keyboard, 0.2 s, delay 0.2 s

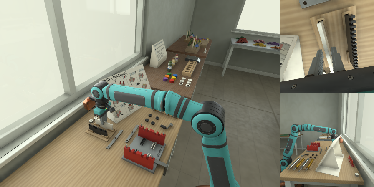R -185 680 755, 0 100 0, -43 0 -90, 20. Base. Camera 740, 3 53 85, 100 -6 0

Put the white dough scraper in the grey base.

> f1
